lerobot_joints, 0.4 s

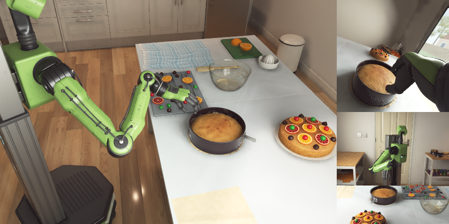R joints 13 54 126 -102 71, 487 -468 145, 34 -32 -88, 40 -80 45, 43, tips 15 18 124, 21 76 126, 4 76 125, -12 77 122. Torso joints 537. Base. Camera -259 -1182 907, 52 60 -61, 75 -66 0
{"j1.pos": 12.7, "j2.pos": 54.0, "j3.pos": 125.9, "j4.pos": -101.9, "j5.pos": 70.5, "grip.pos": 45, "thumb_x.pos": 15.3, "thumb_y.pos": 17.7, "thumb_z.pos": 124.3, "index_x.pos": 20.8, "index_y.pos": 75.9, "index_z.pos": 125.6, "middle_x.pos": 4.2, "middle_y.pos": 76.4, "middle_z.pos": 125.2, "ring_x.pos": -12.3, "ring_y.pos": 77.0, "ring_z.pos": 121.7, "t1.pos": 537.5, "forward.pos": 0.0, "left.pos": 0.0, "turn_left.pos": 0.0}

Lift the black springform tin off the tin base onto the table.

{"j1.pos": 8.2, "j2.pos": 54.9, "j3.pos": 125.3, "j4.pos": -96.1, "j5.pos": 70.6, "grip.pos": 34, "thumb_x.pos": 15.3, "thumb_y.pos": 22.7, "thumb_z.pos": 124.3, "index_x.pos": 20.9, "index_y.pos": 69.8, "index_z.pos": 125.6, "middle_x.pos": 4.1, "middle_y.pos": 71.4, "middle_z.pos": 125.2, "ring_x.pos": -12.3, "ring_y.pos": 72.0, "ring_z.pos": 121.7, "t1.pos": 537.4, "forward.pos": 0.0, "left.pos": 0.0, "turn_left.pos": 0.0}
